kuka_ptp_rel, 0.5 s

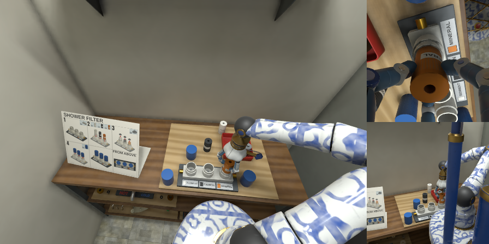R joints 68 56 82 131 -66 63 -79, 394 -23 157, 0 1 -100, -69 72 1, 34, tips 0 -23 146, 22 13 146, -22 13 146. Torso joints 556. Base. Head 5 47. Camera 20 157 820, 68 5 -73, 8 -100 0

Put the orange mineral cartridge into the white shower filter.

PTP_REL {A1 -0.62, A2 0.36, A3 -1.19, A4 0.12, A5 -1.00, A6 -0.68, A7 0.51}
GRIP(18.8)
